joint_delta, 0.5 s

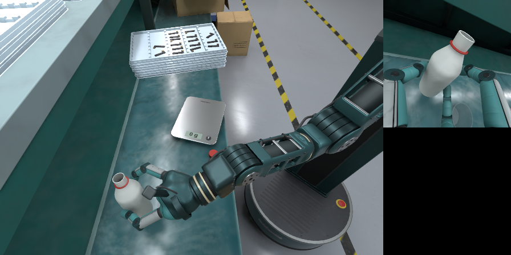R joints 21 28 78 5 -32 108, 670 -306 139, 45 -77 -45, -89 -45 -11, 57, tips 0 -51 152, 25 15 151, -26 15 151. Torso joints 610. Camera 691 -82 584, -42 -47 -77, -71 70 -4

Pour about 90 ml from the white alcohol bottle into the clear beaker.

R532405697616330604485t500519497i495487497m503488498
